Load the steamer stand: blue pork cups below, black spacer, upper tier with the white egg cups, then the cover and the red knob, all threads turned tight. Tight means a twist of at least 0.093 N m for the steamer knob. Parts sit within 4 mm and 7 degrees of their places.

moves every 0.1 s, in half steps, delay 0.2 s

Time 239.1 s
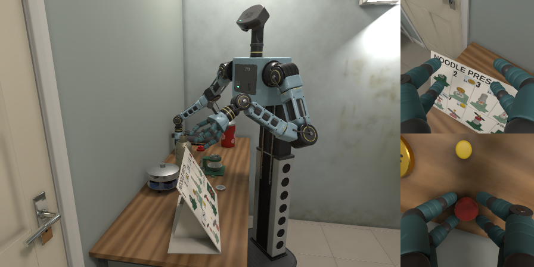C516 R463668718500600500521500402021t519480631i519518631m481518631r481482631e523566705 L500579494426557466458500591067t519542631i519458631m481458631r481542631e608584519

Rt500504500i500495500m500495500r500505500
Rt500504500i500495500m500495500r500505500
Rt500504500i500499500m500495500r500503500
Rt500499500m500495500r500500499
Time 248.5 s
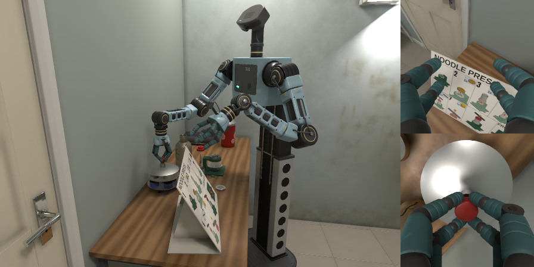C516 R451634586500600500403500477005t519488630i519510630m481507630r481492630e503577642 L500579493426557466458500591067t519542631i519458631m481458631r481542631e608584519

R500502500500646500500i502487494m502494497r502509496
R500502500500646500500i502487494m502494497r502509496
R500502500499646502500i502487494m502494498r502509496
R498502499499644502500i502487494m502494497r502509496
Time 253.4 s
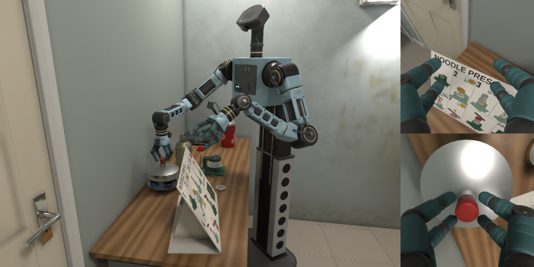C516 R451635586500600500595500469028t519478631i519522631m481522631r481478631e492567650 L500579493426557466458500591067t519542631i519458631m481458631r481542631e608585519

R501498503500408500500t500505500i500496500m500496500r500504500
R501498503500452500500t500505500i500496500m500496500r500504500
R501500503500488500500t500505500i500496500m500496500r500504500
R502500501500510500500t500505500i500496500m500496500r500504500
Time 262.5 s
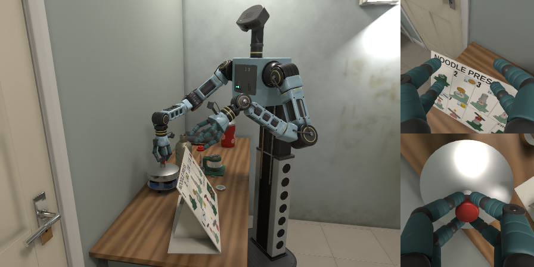C516 R451635586500600500562500422004t519490630i519511630m481510630r481490630e493569649 L500579493426557466458500591067t519542631i519458631m481458631r481542631e608585519

R502498501498648499500t499504499i500491497m500492497r500508497
R502498501498646499500t499503499i500493498m500493498r500507498
R502498501500646500500
R501500503500648500500
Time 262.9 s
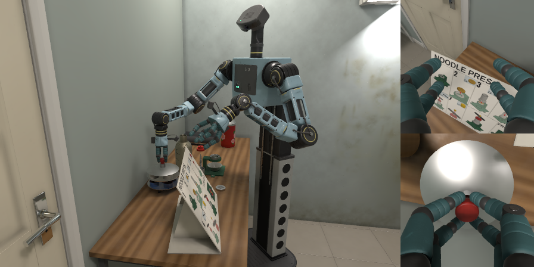C516 R451635586500600500485500401004t519490630i519511631m481510630r481490631e496572648 L500579493426557466458500591067t519542631i519458631m481458631r481542631e608585519

R501500503500648500500
R501500503499648502500
R501500503499648502500
R502500501500648500500
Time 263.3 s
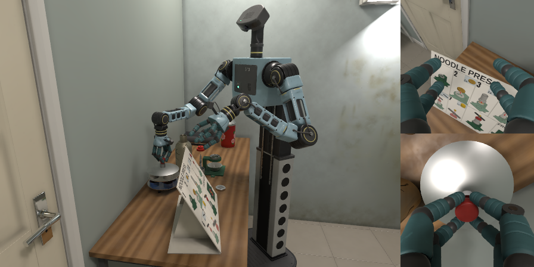C516 R451635586500600500424500435005t519490630i519511631m481510631r481489631e499575645 L500579493426557466458500591067t519542631i519458631m481458631r481542631e608585519

R502500501500648500500
R502500501500646500500
R502500501499646502500e523508477
R502500501499648502500
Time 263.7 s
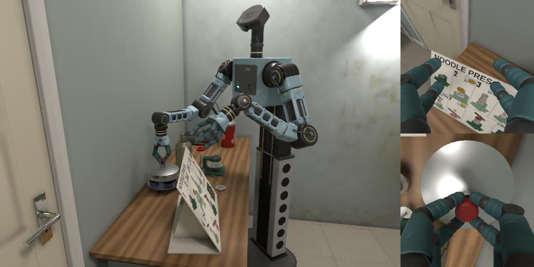C516 R451635586500600500402500522005t519490630i519511631m481510631r481489631e505578641 L500579493426557466458500591067t519542631i519458631m481458631r481542631e608585519

R502500501499648502500
R502500501500648500500
R502500501500648500500
R502500501500648500500
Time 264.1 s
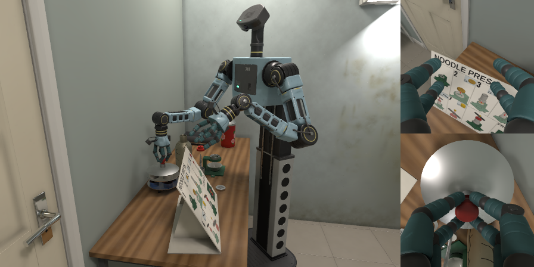C516 R451635586500600500449500586005t519490630i519511631m481510631r481490631e509579637 L500579493426557466458500591067t519542631i519458631m481458631r481542631e608584519

R502500501499648502500
R502500501499646502500
R501500503500640500500t500504499m500493497r500507497e521498472
R501500503500606500500t500501499i500497498m500497498r500503498
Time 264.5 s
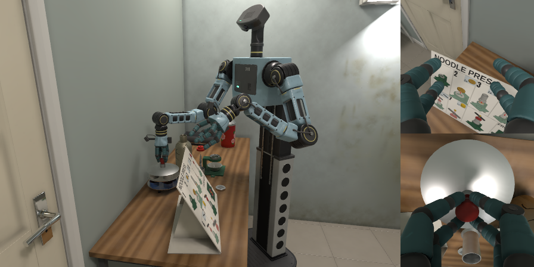C516 R451635586500600500519500598005t519490630i519511631m481510631r481490631e512580633 L500579493426557466458500591067t519542631i519458631m481458631r481542631e608584519

R501500503500564500500t500494500i500505499m500506499r500495499
Rt499489501i500511500m500511500r500489500
R499498502500510500500t499488501i500511501m500512501r500488501
Ri500510501m500510501r500490501
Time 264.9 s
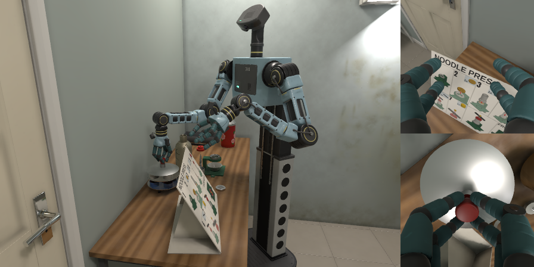C516 R451635586500600500569500572013t519485630i519514630m481514630r481486630e515580629 L500579493426557466458500591067t519542631i519458631m481458631r481542631e608584519

R502498501t500497500i500504500m500504500r500496500
Rm500501500
Rt500501500
hold
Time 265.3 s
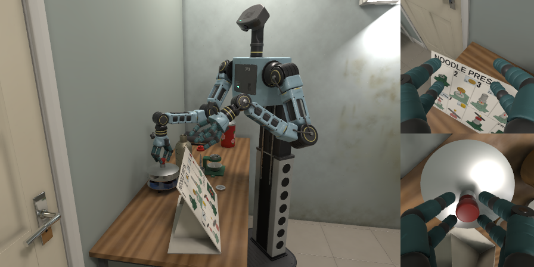C516 R451635586500600500570500571029t518477631i519523631m481522631r481477631e515580628 L500579493426557466458500591067t519542631i519458631m481458631r481542631e608584519

R501498503500492500500
R501498503500456500500
R501498503500414500500
R501500503499382502500
R501500503499366502500
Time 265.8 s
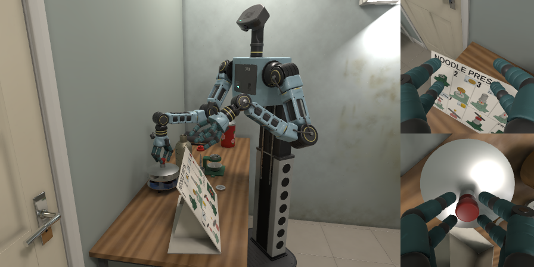C516 R451635586500600500566500575028t518478631i519522631m481522631r481478631e515580629 L500579493426557466458500591067t519542631i519458631m481458631r481542631e608584519

R500500504500362500500
R501498503500360500500e469496533
R501498503500360500500
R501500503500360500500
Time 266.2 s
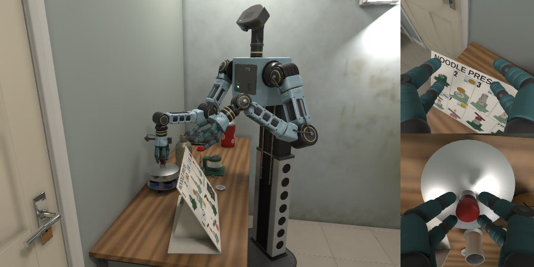C516 R451635586500600500493500600028t518478631i519522631m481522631r481478631e511580634 L500579493426557466458500591067t519542631i519458631m481458631r481542631e608584519

R501500503500362500500
R501500503500362500500
R501498503500360500500
R501498503500360500500
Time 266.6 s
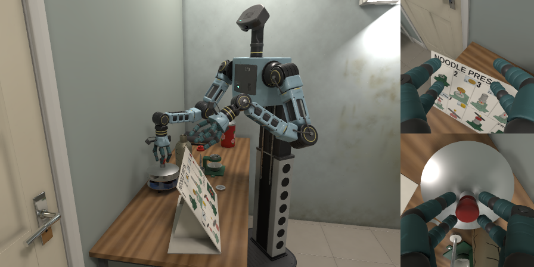C516 R451635586499600500425499567028t518478631i519522631m481522631r481478631e507579639 L500579493426557466458500591067t519542631i519458631m481458631r481542631e608584519

R501498503501360498500
R501500503501360498500
R501498503501360498500
R501498503500360500500
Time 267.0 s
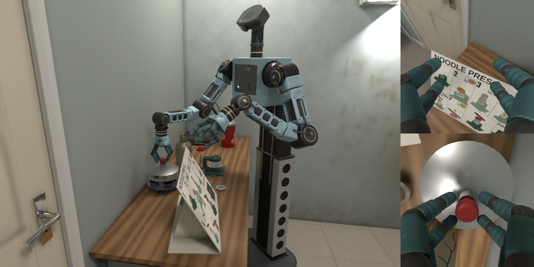C516 R451635586499600500400499495028t518478631i519522631m481522631r481478631e503577643 L500579493426557466458500591067t519542631i519458631m481458631r481542631e608584519

R502498501500360500500
R501498503500362500500
R502500501501362498500
R501498503501360498500e472476514
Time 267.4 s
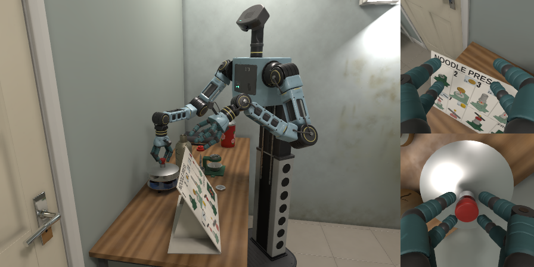C516 R451635586499600500433500426028t518478631i519522631m481522631r481478631e499575646 L500579493426557466458500591067t519542631i519458631m481458631r481542631e608584519

R501500503501360498500
R501498503500360500500
R501498503500360500500
R504498502500360500500
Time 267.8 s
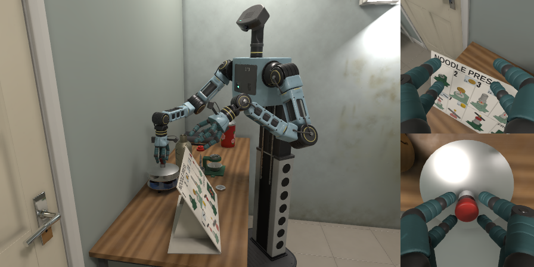C516 R451635586500600500504500400028t518478631i519522631m481522631r481478631e495571648 L500579493426557466458500591067t519542631i519458631m481458631r481542631e608585519

R501498503500360500500
R501500503500360500500
R501498503500360500500
R501498503500360500500t500505500i500495500m500495500r500505500
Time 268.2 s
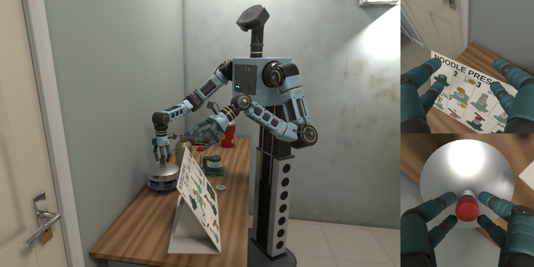C516 R451635586499600500573500431028t518478631i519522631m481522631r481478631e492568650 L500579493426557466458500591067t519542631i519458631m481458631r481542631e608585519

R502498501500360500500
R502498501500368500500t500505500
R502500501500406500500t500505500i500495500m500495500r500505500
R501498503502452501500t500505500i500495500m500495500r500505500
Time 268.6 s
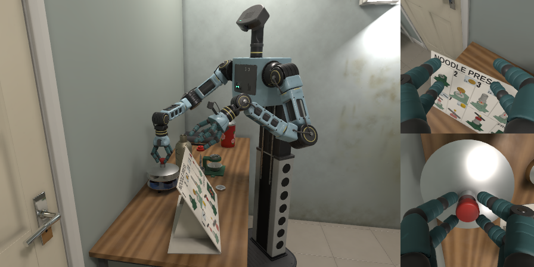C516 R451635586500600500600500502020t518482631i519519631m481518631r481481631e490565651 L500579493426557466458500591067t519542631i519458631m481458631r481542631e608585519

R501500503500488500500t500505500r500505500
R501498503500512500500t500505500i500495500m500495500r500505500
R502498501500552500500t500501500i500495500m500499500r500505500
R502498501500594500500t500499500i500501500m500501500r500502500
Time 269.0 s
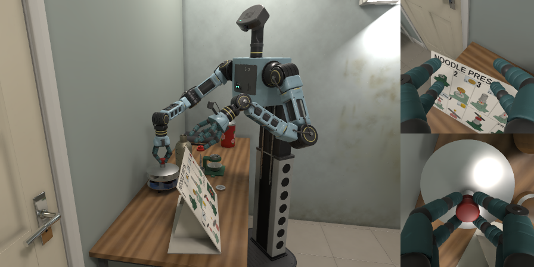C516 R451635586500600500595500532011t518487631i519514631m481514631r481486631e489565651 L500579493426557466458500591067t519542631i519458631m481458631r481542631e608585519

R502500501500626500500t500504498i500496498m500494498r500504498
R504500502500642500500t500508496i500492496m500489495r500508496
R504500502500646500500t500510496i500487495m500485494r500512495
R504498502500648500500i500488495m500487495
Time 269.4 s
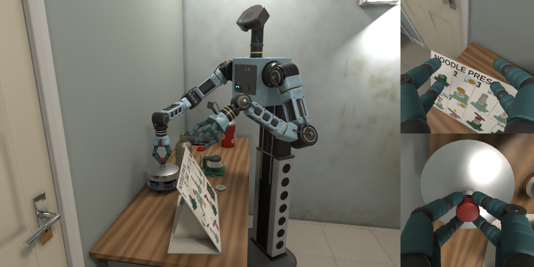C516 R451635586500600500598500483008t518488631i519513631m481513631r481489631e491567650 L500579493426557466458500591067t519542631i519458631m481458631r481542631e608585519

R502498501499648502500m500489496
R502498501499648502500
R502498501499648502500m500489495r500510495
R502498501498648499500e515514489
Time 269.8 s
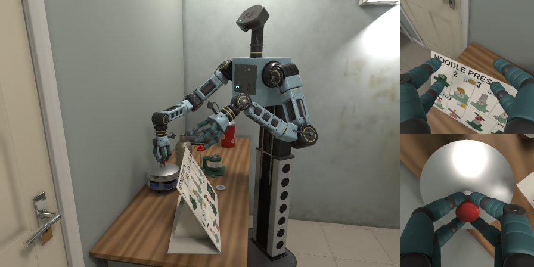C516 R451635586500600500555500416004t519490630i519511630m481511630r481490630e494570649 L500579493426557466458500591067t519542631i519458631m481458631r481542631e608585519

R502498501498646499500
R502498501498646499500
R502498501500648500500
R502498501500648500500
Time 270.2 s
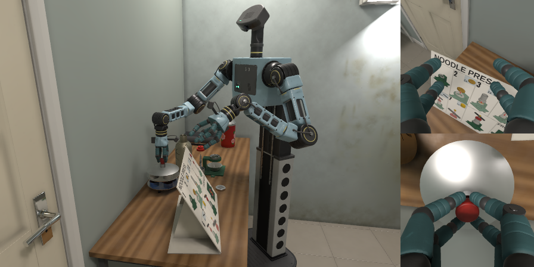C516 R451635586500600500476500403004t519491630i519511630m481511630r481490630e497573647 L500579493426557466458500591067t519542631i519458631m481458631r481542631e608585519

R502498501500648500500
R502498501499648502500
R501498503499648502500
R501498503499648502500
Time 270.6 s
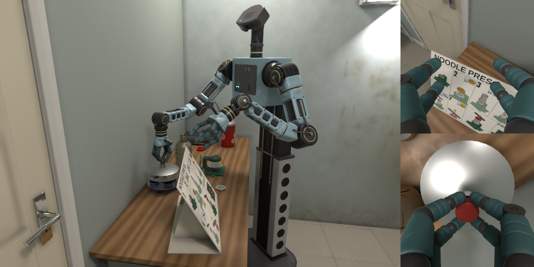C516 R451635586500600500413500451003t519491630i519510630m481511630r481490630e501576644 L500579493426557466458500591067t519542631i519458631m481458631r481542631e608585519

R502498501500648500500
R502498501500646500500
R502498501500646500500
R501498503499646502500e522506474
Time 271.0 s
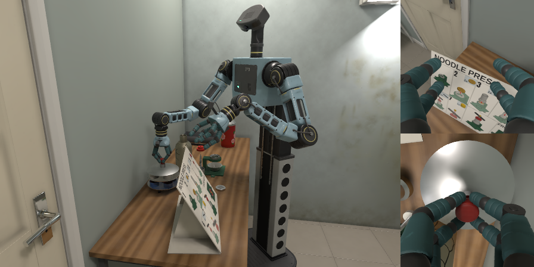C516 R451635586500600500405500531003t519491630i519510630m481511630r481490630e505578640 L500579493426557466458500591067t519542631i519458631m481458631r481542631e608585519

R501498503499648502500
R501498503500648500500
R501498503500648500500
R501498503500648500500
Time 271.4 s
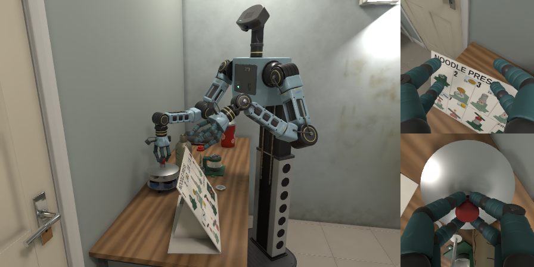C516 R451635586500600500457500590003t519491630i519510630m481511630r481490630e510580636 L500579493426557466458500591067t519542631i519458631m481458631r481542631e608584519

R501500503500648500500
R501500503500640500500r500510496
R502498501500606500500t499502499i500495498m500495498r500505498
R502498501500564500500t499493500i500505500m500504500r500495500e505498489
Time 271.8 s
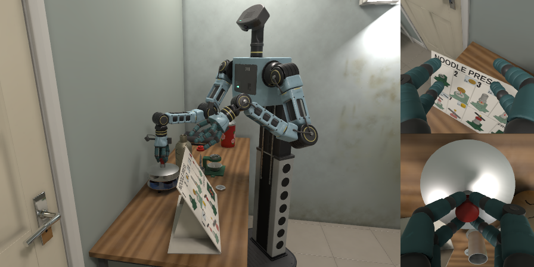C516 R451635586500600500537500593003t519491630i519510630m481511630r481490630e514580630 L500579493426557466458500591067t519542631i519458631m481458631r481542631e608584519

Rt499488501i500511501m500510501r500489501
R501500503500510500500t500487501i500512501m500511501r500488501
Rt500491501i500511501m500510501r500489501
Rt500497500i500505500m500504500r500495500
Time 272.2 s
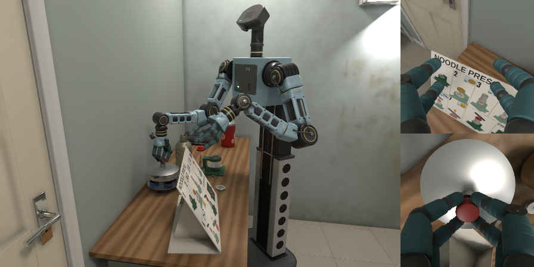C516 R451635586500600500569500572017t518483631i519516630m481516631r481484630e515580629 L500579493426557466458500591067t519542631i519458631m481458631r481542631e608584519

Ri500501500r500499500
hold
R501498503500476500500
R501498503500434500500
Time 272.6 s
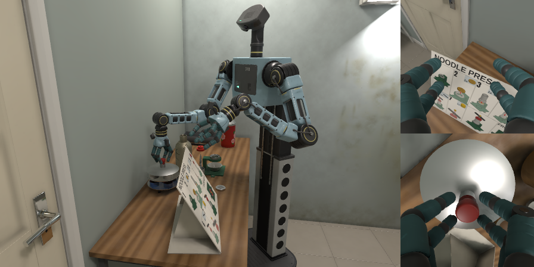C516 R451635586500600500570500572029t518478631i519523631m481522631r481478631e515580629 L500579493426557466458500591067t519542631i519458631m481458631r481542631e608584519

R502498501500396500500
R501498503500372500500
R501498503500364500500
R501500503500360500500
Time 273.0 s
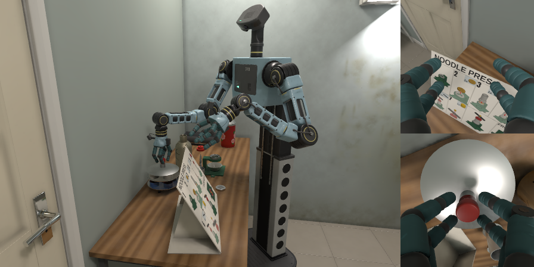C516 R451635586500600500531500595028t518478631i519522631m481522631r481478631e513580632 L500579493426557466458500591067t519542631i519458631m481458631r481542631e608584519

R501500503500360500500
R501500503500360500500e471494533
R501498503500360500500
R501498503500360500500
